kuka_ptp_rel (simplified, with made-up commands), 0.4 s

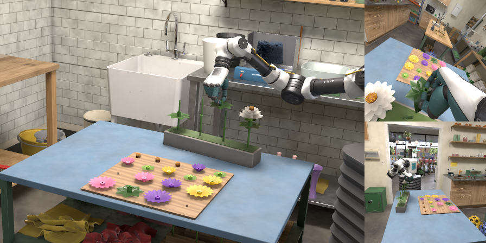R joints 39 61 87 89 -100 -24, 458 -468 1128, -10 14 -99, 80 60 0, 3, tips 18 33 106, 18 59 108, 7 45 63, -10 43 56, -22 41 51. Torso joints 391. Base. Camera 1263 1306 1702, -33 -89 -32, -94 33 6

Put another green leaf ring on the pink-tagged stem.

PTP_REL {A1 -11.80, A2 11.62, A3 -0.59, A4 12.40, A5 9.05, A6 -7.39}
GRIP(0.0)
